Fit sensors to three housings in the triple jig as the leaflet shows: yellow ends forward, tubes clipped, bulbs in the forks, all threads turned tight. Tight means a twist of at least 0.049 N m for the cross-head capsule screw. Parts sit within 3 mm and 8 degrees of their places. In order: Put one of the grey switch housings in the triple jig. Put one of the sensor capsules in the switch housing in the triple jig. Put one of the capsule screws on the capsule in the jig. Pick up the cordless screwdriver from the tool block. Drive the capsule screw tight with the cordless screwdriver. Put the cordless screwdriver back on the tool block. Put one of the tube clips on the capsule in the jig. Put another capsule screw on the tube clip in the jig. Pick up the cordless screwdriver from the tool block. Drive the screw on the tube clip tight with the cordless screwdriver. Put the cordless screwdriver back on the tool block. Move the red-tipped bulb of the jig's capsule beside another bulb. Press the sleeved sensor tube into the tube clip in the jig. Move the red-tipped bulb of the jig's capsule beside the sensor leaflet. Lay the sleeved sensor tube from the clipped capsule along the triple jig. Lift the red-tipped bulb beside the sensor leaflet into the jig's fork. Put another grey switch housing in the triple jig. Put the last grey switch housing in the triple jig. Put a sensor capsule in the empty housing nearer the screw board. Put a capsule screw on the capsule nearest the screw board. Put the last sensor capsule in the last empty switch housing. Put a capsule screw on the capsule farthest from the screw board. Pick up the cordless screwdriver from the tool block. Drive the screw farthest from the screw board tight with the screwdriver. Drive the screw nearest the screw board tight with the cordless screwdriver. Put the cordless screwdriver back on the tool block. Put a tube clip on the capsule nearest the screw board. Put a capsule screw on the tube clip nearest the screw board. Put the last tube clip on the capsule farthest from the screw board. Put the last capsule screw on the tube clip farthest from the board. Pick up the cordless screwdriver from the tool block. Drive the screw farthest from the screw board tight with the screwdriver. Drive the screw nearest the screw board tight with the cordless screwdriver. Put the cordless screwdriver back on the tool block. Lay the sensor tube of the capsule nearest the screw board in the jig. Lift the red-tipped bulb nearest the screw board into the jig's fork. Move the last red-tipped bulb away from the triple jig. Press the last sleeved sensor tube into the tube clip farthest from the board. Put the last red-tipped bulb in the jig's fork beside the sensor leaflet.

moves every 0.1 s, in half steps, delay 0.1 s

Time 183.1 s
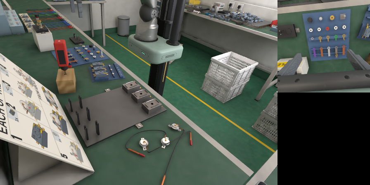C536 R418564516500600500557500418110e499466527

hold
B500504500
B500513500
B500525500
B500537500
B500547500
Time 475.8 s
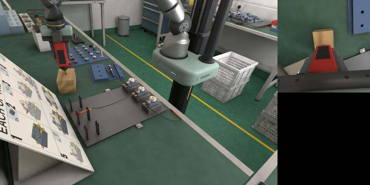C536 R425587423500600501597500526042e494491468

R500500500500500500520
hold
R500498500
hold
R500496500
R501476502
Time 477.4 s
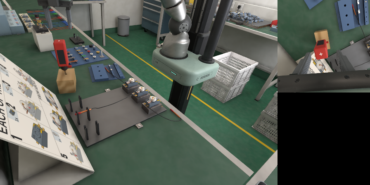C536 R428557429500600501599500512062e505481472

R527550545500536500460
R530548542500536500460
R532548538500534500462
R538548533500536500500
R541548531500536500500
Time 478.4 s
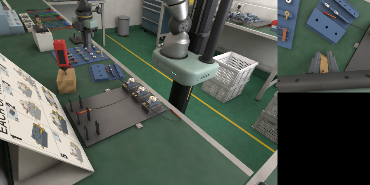C536 R448585449500600500584500445015e516474476

R546548524499536498500
R545548522499536498500
R545550522500536500500
R548548523500534500500
R546548524500534500500
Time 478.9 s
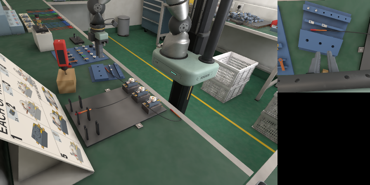C536 R460599455500600500560500420015e518473476

R545552522500536500500
R541554521500532500500
R527550514500520500500
R511544507500510500500
R503526500
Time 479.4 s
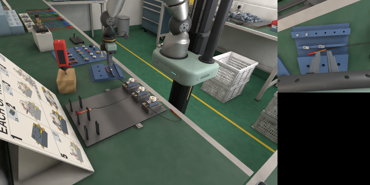C536 R471613461500600500535500406015e514475474

hold
hold
hold
R498506501
R498514501
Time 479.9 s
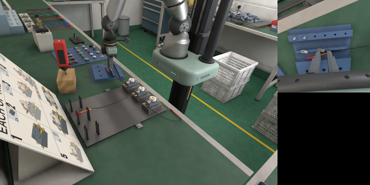C536 R472616461500600500533500406015e511477473

R498516501
R498512501
R498508501
R500506500
hold
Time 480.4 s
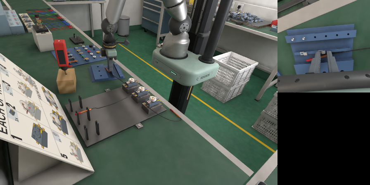C536 R471620462500600500533500406015e508479472

hold
hold
R500500500502500499495
hold
R500500500500500500497
hold
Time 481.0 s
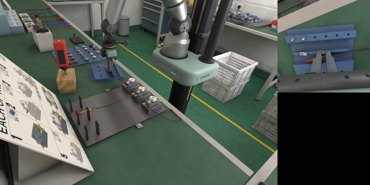C536 R471620461500600500533500406010e508479472

R500502500500500500497
hold
hold
hold
R500482500
R502462496500498500500
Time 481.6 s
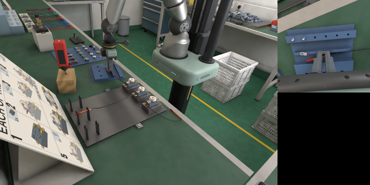C536 R471619462500600500533500406007e508479472

R514452476500494500500
R527452448500492500500
R539462428500490500500
R546476417500486500500
R547484413500484500500
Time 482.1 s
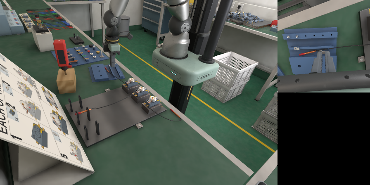C536 R477608452500600500539500408007e521472470

R547482413500484500500
R546482415499486498500
R546484412499486498500
R546490415500486500500
R541500424500488500500
